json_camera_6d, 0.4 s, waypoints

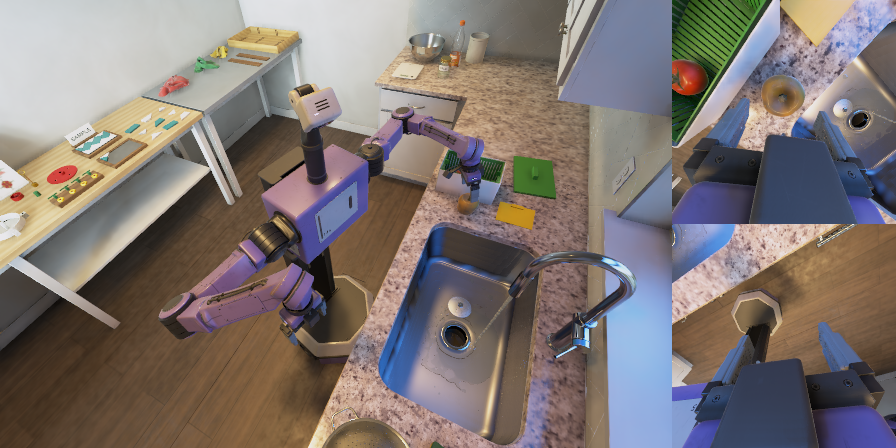R -76 263 814, 7 64 76, -67 60 -43, 94. L 531 -136 1233, 31 60 74, 5 76 -64, 94. Base. Camera 1945, -7 -64 -76
{"right": {"position": [-0.076, 0.263, 0.814], "rotation": [0.734, 0.484, -0.475, -0.675, 0.597, -0.434], "gripper": 0.094}, "left": {"position": [0.531, -0.136, 1.233], "rotation": [0.949, -0.236, -0.208, 0.048, 0.763, -0.644], "gripper": 0.094}, "base": [0.000, 0.000, 0.000]}

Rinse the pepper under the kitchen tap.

{"right": {"position": [-0.076, 0.263, 0.814], "rotation": [0.735, 0.484, -0.475, -0.675, 0.597, -0.434], "gripper": 0.094}, "left": {"position": [0.548, -0.109, 1.271], "rotation": [0.949, -0.236, -0.208, 0.048, 0.763, -0.644], "gripper": 0.094}, "base": [0.000, 0.000, 0.000]}
